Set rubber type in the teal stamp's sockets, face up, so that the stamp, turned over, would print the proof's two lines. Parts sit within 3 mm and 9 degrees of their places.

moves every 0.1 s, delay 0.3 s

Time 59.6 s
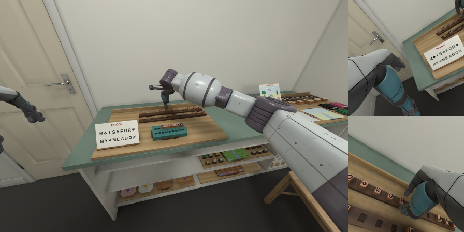C531 R488593432499600507489493599014t521534653i523582655m509555592e586555335 L390553312499600500528500404119t522514652i530370654m506370654e339555205 E484531

R500515500
R500509500
R500503500
hold
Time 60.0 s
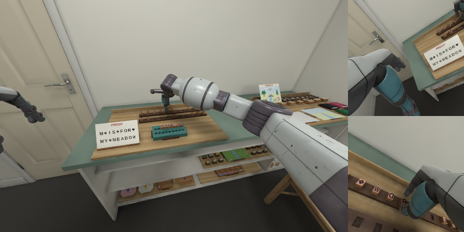C531 R489601435499600508489492599014t521534653i523582655m509554593e584559335 L390553312499600500528500404119t522514652i530370654m506370654e339555205 E484531

hold
Rt500501500i500498500
Rt500504500i501495500
Ri501495500
Rt500504500i501495500
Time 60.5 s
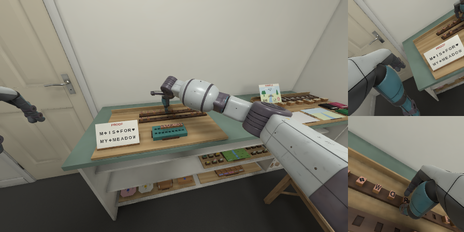C531 R489601435499600508489492599013t521534653i523582655m509554593e584559335 L390553312500600500528500404119t522514652i530370654m506370654e339555205 E484531

Rt500503500i500495500
Rt500503500i500495500
Ri500497499m500500499
Rt500506498i501493497m500500496
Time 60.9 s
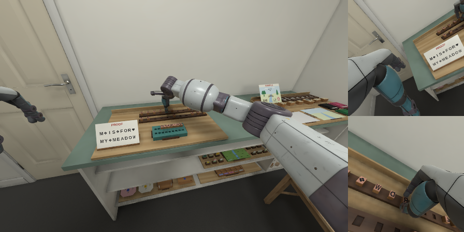C531 R489601435499600508489492599007t521538653i524577655m509554593e584559335 L390553312500600500528500404119t522514652i530370654m506370654e339555205 E484531

R500500500t501510497i502490496
R500496500m500500496
R500490499t501511497m500500496
R499481493m500500496e503489501
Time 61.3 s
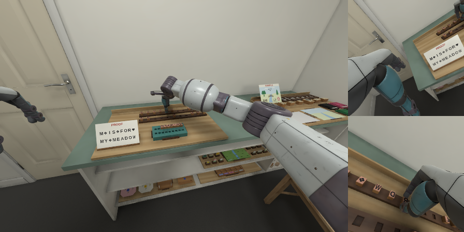C531 R489601435499600508489492599006t521539653i524575655m509554591e584559335 L390553312500600500528500404119t522514652i530370654m506370654e339555205 E484531

R497475483m500500496e508486500
R495474468e513489498
R494480454m500500496e517494496
R493487447e518497495
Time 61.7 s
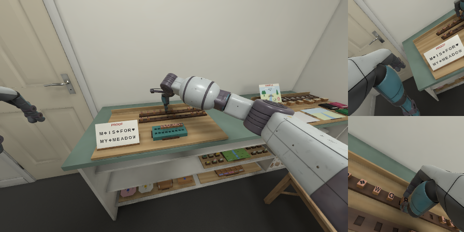C531 R488596433499600509489491599005t521539653i524575654m509554586e585557335 L390553312500600500528500404119t522514652i530370654m506370654e339555205 E484531

R492493444m500500496e515498496
R492498443e513501496
R492501443m500501497e512503496
R493505444e508504497
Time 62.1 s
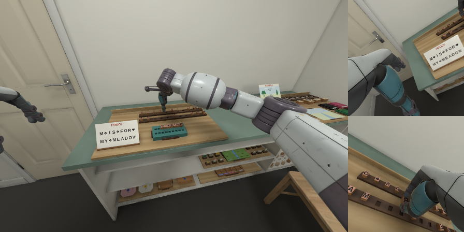C531 R485588411498600509489490599005t521539653i524575654m509555581e593554334 L390553312500600500528500404119t522514652i530370654m506370654e338555205 E484531

R493508448e505505498
R494511458e501505499
R496513470
R498512485
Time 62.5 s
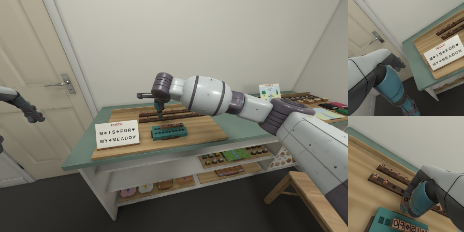C531 R482589389498600510489490599005t521539653i524575654m509555579e597556332 L390553312500600500528500404119t522514652i530370654m506370654e338555205 E484531

R499510495
hold
hold
hold
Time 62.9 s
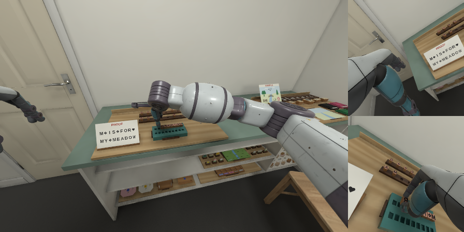C531 R481594380499600509489491599005t521539653i524575654m509556578e598558332 L390553312500600500528500404119t522514652i530370654m506370654e339555205 E484531

hold
R501503500
R501506500
R501507500
R500506500
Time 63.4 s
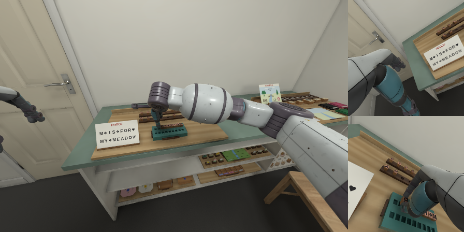C531 R481594380499600508489492599005t521539653i524575654m509556578e597558332 L390553312500600500528500404119t522514652i530370654m506370654e339555205 E484531

R500506500
R500506500
hold
R500501500
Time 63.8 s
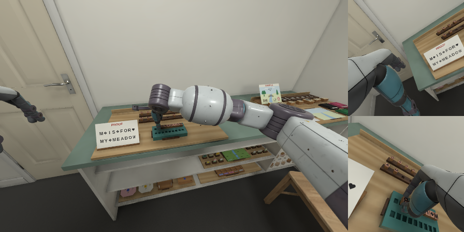C531 R481597380499600508489492599005t521539653i524575654m509556578e598560331 L390553312500600500528500404119t522514652i530370654m506370654e339555205 E484531

hold
hold
R500501500t501505499i500495499
Rt501500500i500499500
